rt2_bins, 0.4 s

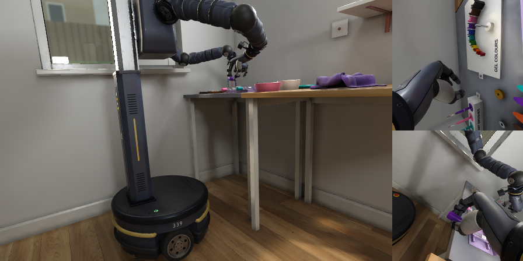R 414 -140 864, -11 31 -95, -17 93 32, 15, tips 15 30 124, 24 59 126, 6 59 125, -10 43 55, -22 42 51. L 707 174 895, 35 59 -73, -84 55 4, 7, tips 15 -31 125, 15 -63 126, 6 -44 74, -10 -40 66, -21 -39 59. Base. Camera -304 -1181 807, 41 89 -17, 90 -43 -6

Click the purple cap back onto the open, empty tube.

0 135 154 122 125 145 130 255 127 128 128 128 128 128 128 128 128 128 128 128 128 128 128 109 94 122 90 144 86 235 128 128 128 128 128 128 128 128 128 128 128 128 128 128 128 128 128 128
